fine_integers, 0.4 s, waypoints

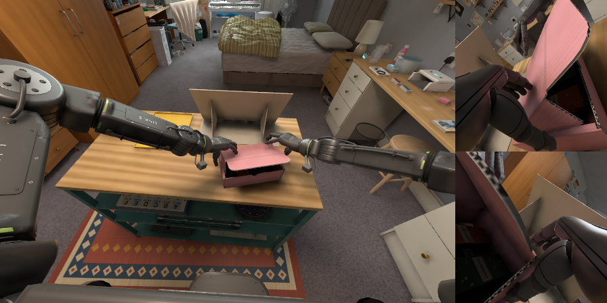R 567 -160 916, 32 39 -87, 55 67 50, 72, tips 12 -4 105, 18 79 107, 4 82 105, -10 82 102, -23 81 89. L 509 28 923, 13 -19 -97, -55 80 -23, 73, tips 13 4 104, 18 -82 105, 3 -82 105, -11 -82 102, -23 -83 88. Base. Camera 117 3 1405, 66 3 -75, 5 -100 0
56748,-16014,91629,9783,27072,7271,7221,1235,-438,10460,1759,7854,10718,376,8232,10522,-1017,8216,10225,-2288,8142,8914,50872,2809,92302,-8994,29201,-3387,7322,1272,392,10447,1762,-8179,10529,340,-8201,10544,-1051,-8212,10246,-2337,-8276,8847,0,0,0

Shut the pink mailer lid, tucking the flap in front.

57717,-15706,90354,8837,27533,7413,7126,1315,-235,10509,1740,8194,10547,381,8251,10522,-1013,8235,10222,-2313,8259,8853,50913,2769,92322,-8984,29215,-3371,7194,1301,328,10389,1796,-7897,10536,344,-8158,10533,-1046,-8216,10237,-2326,-8232,8883,11,-7,6
